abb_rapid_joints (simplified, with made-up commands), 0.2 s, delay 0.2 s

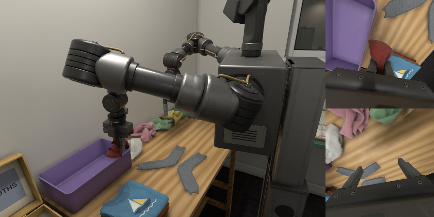R joints 109 42 -115 126 -72 4 18, 432 -280 192, 0 0 -100, -44 -90 0, 100. L joints 111 21 -119 110 -63 9 -97, 505 167 197, 5 -1 -100, -100 5 -5, 15. Torso joints 756. Base. Camera 51 788 662, 36 -86 -37, -93 -37 -4
T_ROB_R: MoveAbsJ [109.2,41.9,-115.4,126.1,-71.7,4.3,17.8], v10, fine, tool0;
T_ROB_R: g_MoveTo 100.3;
T_ROB_L: MoveAbsJ [110.9,21.3,-119.5,109.5,-62.6,8.8,-97.0], v10, fine, tool0;
T_ROB_L: g_MoveTo 14.5;
Set_torso [756.1];
Set_base [0.0,0.0,0.0];

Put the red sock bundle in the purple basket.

T_ROB_L: MoveAbsJ [108.4,23.1,-123.1,95.1,-59.3,8.0,-114.8], v300, fine, tool0;
T_ROB_L: g_MoveTo 13.5;
